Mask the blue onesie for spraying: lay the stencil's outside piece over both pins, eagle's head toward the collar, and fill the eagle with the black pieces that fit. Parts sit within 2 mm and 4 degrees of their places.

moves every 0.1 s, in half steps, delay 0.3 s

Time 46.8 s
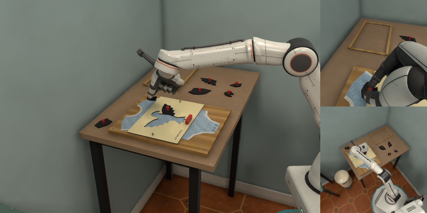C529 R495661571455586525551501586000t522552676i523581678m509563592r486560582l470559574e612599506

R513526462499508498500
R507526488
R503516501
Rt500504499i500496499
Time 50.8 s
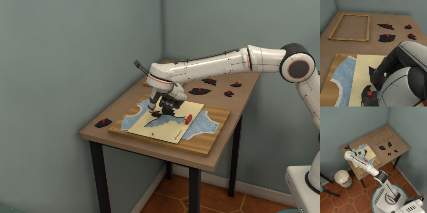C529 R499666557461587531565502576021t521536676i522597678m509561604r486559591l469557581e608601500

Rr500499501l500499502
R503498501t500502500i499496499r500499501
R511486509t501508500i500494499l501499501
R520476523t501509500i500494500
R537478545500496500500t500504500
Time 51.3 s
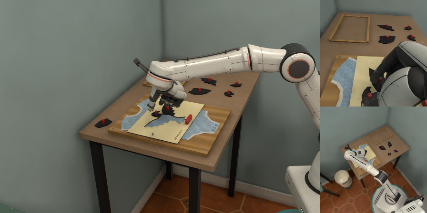C529 R499665557461587531565502576022t521536676i522597678m509562605r486557593l469556584e608601500

R553488561500494500500t500503500i500496500
R563492573500492500500t500498500i500499500
R567496578500490500500t500503499i500496499m500500499r500500498l500500499
R568498577500488500500t500501500i500498500m500500501r499500500l500500501
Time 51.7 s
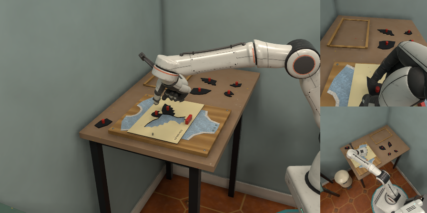C529 R504662564461587531564502577012t522544676i522592678m509562605r486557594l470555585e612598502

R568498577502488499500m499500500l500501500
R568498577502490499500t500504499i500495499m500500497r500501497l500501498
R568498580502490499500t499500500i500499500m500500501r501500500l501500500
R567496578502490499500t500501500i501498500m500500501
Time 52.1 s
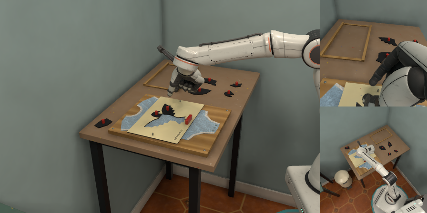C529 R518661581458587527557502582009t522545676i522589678m509562605r486557593l470555584e626592505

R567498578502490499500t500503499i501496499m499500498r500500498l501500498
R569498579503488501500t500499500i500501500m499500500r499500501l500500501
R568498577501488502500t500502499i500497499m500500499r499500499l500500499
R567496578502490499500t499498501i499503501m500500502r500500502l500500502
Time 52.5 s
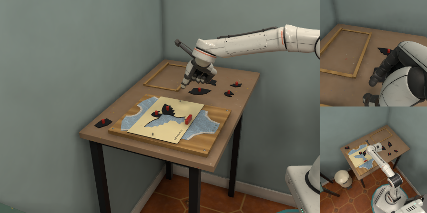C529 R534661601456587523549501587006t522547676i523586678m509562605r486557593l470556584e639588506

R565498579502490499500t500500501i500499500
R568500580502490499500t500503499i500497499m500500496r500501497l500501497
R568498580503490501500t500499500i500502500m500500501r500500501l500500501
R567498578503490501500r500500501
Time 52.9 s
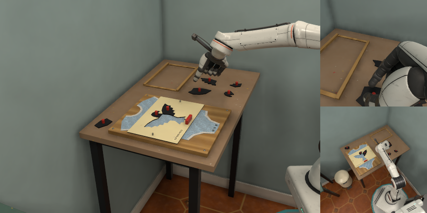C529 R548661618454587519540501592006t521546676i523585678m508562605r486557593l470556584e645587507

R563504576503490501500t500497501l500499502
R556516569t500499501l501500500
R544526552502498499500
R526530528
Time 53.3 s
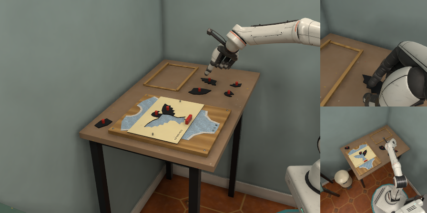C529 R561662633453587516533501594006t521546676i523586677m508562605r486557594l469556585e646587509

R508526509
R500514500
hold
R499500498
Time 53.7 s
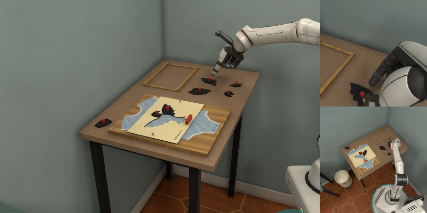C529 R569667643453587515530501595007t521546677i523587678m508562606r486557594l470556584e646588515

hold
hold
R497506502
R491514504
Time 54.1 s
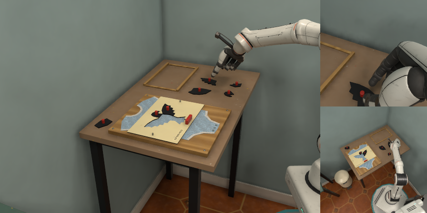C529 R569669643453587515531500595007t521546677i523587678m508562606r486557594l470556584e645589515

R484522506
R481526508t500502500i500500501
R484528508t500503499i499500500m500500499
R490524507501500502500t500507499i500496499m500500496r500500496l500500497
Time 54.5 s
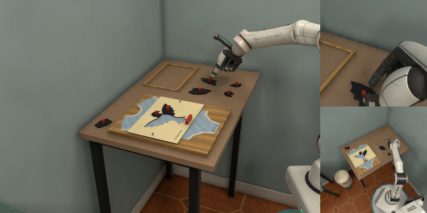C529 R567672644453587515531500595007t521546677i523587678m508562606r486557594l470556584e644589517

R495516503t500501500i500499500m499500500r499500500l500499500
R499512498t501503499i501497499m500500499r500500499l500500499
R501510497t500503499i501496499m500500496r500501496l500501497
Rt498496501i499500501m500500501r500500501l500500501
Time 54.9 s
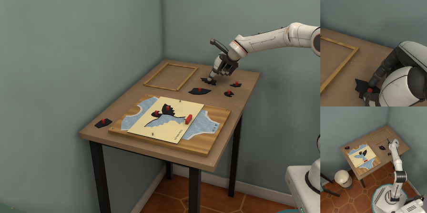C529 R564677645452587515530500595001t522551676i523584677m508562603r486557592l470556583e642591521

Rt498498501i499501501m500500502
Rt498502500i499498499m500500499r500501500l501500500
R501508497t499501500i500500499m501500495r500500496l501501496
R501502497i500499500r500500496
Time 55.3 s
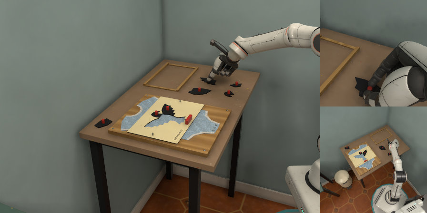C529 R564677646452586516531500595000t523551676i523583678m508562604r486557592l469555584e642591521

R502498499t498502500i500498500m500500496r500501496l500501497
Rt499503499i500496499m500500496r500501496l500501497
R502498499m500500496r500501496l500501497
Rt499504499i500496499m500500496r500501496l500501497
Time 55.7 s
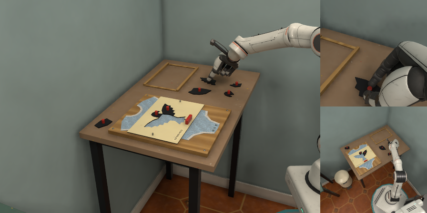C529 R564677645452586515531500595000t523552676i523583678m509562599r486557588l470556580e642591520

Rt499502500i500498500m500501497
Rt499501500i500499500m500500499r499501499l501500500
Rm500500501r499500501
Rt499502499i500498499r500500502l501499501
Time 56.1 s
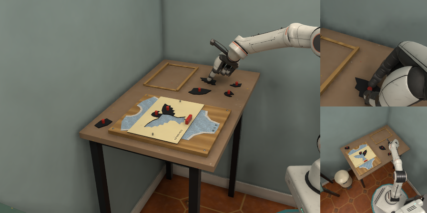C529 R564677645452587515531500595000t523552676i523582677m509563594r486559584l469558576e642591520

R501498497m500500502
R501496497l501500501
Ri500498500
R499494498t500502500
R496484493
R491470482500498500500
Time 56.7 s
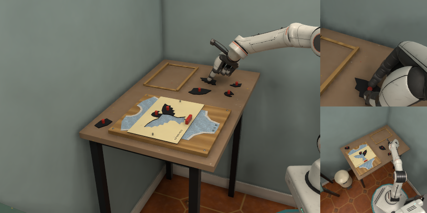C529 R564677645452587515531500595000t522552676i522583678m509562596r486559585l470557577e642591520

R483454471500494500500
R475444459500488500500t501503499i501497499
R464446442500476500500
R453456426500468500500
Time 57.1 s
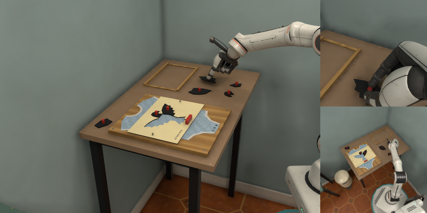C529 R562671642452586515529500596000t522552676i522583678m509563596r486559585l470558578e643590517

R444476417498464501500i500497499
R442492414498460501500t501504499i500496499m500500499l500500499
R441500412498460501500m500500498r499500498
R441498412498460501500t501505499i501495499m500500497r499501497l500500498
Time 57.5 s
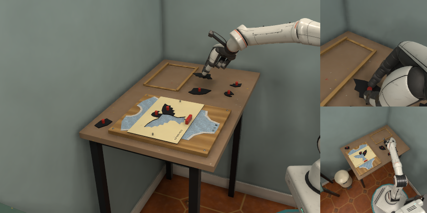C529 R552662626450587505508499600000t522553676i523582678m509563596r486559585l470558578e647587510

R443500411497460502500m500500497l500501498
R443500411497460502500r500501498
R441500412498460501500m500500498l501501499
R441498412498460501500
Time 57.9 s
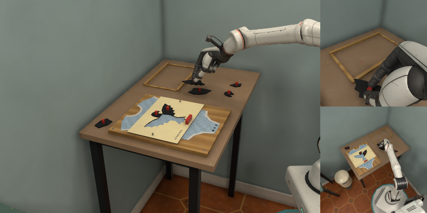C529 R539662607452587490479500598000t522553676i523582678m509563594r486559583l469558576e649587506

R441498412497460502500
R438498411497460502500
R439500413497460502500
R440500410497460502500
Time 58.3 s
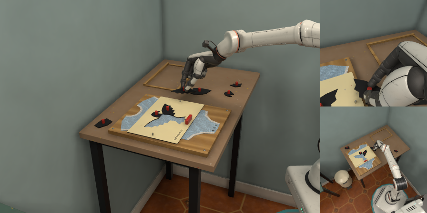C529 R527662586457587476451500587000t522553676i523582678m510563592r486560582l469559575e648587505

R441500412498462504500
R439500413498462504500
R438500411497466502500
R442502414498472501500
